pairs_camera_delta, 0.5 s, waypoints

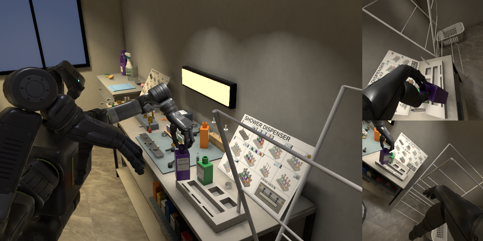R -151 106 562, 3 93 37, 90 -18 39, 96, tips 15 -12 123, 21 106 124, 4 106 125, -13 107 122, -28 104 102. L 1 100 1060, 2 93 36, -84 -18 51, 18, tips 15 -31 124, 24 -63 125, 6 -64 125, -10 -43 56, -22 -41 51. Base. Camera 736, -2 -93 -37

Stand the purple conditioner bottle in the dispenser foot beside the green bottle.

R: position x=+0 y=+0 z=+0 rotation rx=-0.1 ry=+0.0 rz=+0.0 thumb thumb_x=+0 thumb_y=+0 thumb_z=+0 | L: position x=+64 y=+31 z=-17 rotation rx=+0.5 ry=+32.9 rz=+12.9 grip=-16 thumb thumb_x=+1 thumb_y=-17 thumb_z=-5 index index_x=-1 index_y=+9 index_z=-3 middle middle_x=+0 middle_y=+7 middle_z=-3 ring ring_x=+0 ring_y=+0 ring_z=+0 little little_x=+0 little_y=+0 little_z=+0 | base forward=+0 left=+0 turn_left=+0.0
